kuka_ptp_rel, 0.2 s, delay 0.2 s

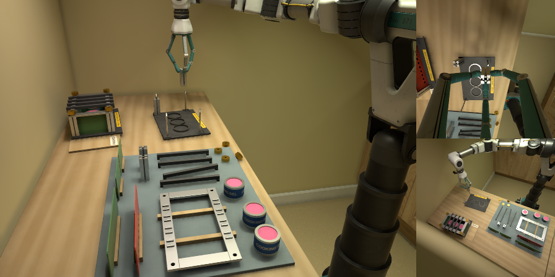R joints 74 87 -64 62 -96 97 4, 413 -713 198, 0 0 -100, -87 48 0, 23, tips 0 -18 199, 16 9 199, -15 9 199. Torso joints 424. Base. Camera 683 558 521, -26 -86 -44, -96 28 1

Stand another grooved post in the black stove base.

PTP_REL {A1 -0.05, A2 0.03, A3 0.00, A4 -0.06, A5 0.03, A6 -0.06, A7 -0.09}
GRIP(8.2)
